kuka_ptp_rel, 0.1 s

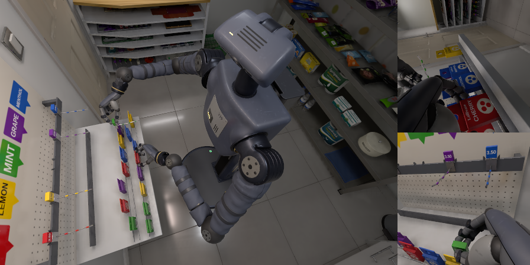R joints 12 48 -9 110 73 -56 34, 525 -227 185, 0 70 -71, 100 -1 0, 7, tips 15 34 124, 23 56 125, 6 56 125, -10 42 56, -22 42 51. L joints 30 26 -77 113 -13 -44 -14, 456 -57 68, 85 -2 -53, 2 100 0, 57, tips 15 -11 124, 24 -82 126, 7 -83 125, -10 -40 66, -22 -39 60. Torso joints 739. Base. Camera 346 311 948, -23 -42 -88, -94 31 9

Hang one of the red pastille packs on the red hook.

R: PTP_REL {A1 1.91, A2 -0.41, A3 -0.88, A4 0.75, A5 -1.12, A6 -1.19, A7 2.14}
R: GRIP(0.0)
L: PTP_REL {A1 0.01, A2 0.03, A3 0.03, A4 -0.16, A5 0.01, A6 0.19, A7 0.03}
L: GRIP(47.0)
